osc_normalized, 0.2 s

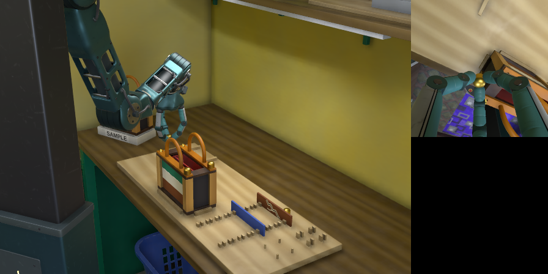R 513 6 173, 1 0 -100, -61 -79 0, 15, tips 0 -16 152, 13 7 152, -14 8 152. Base. Camera -843 -684 813, 85 36 -39, 38 -92 -1

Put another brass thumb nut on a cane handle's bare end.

[-0.129, -0.010, 0.099, 0.001, 0.000, 0.220, 1.00, 0.000, 0.000, 0.000, 0.000, 0.000, 0.000, 0.000, 0.000, 0.000, 0.000, 0.000, 0.000]
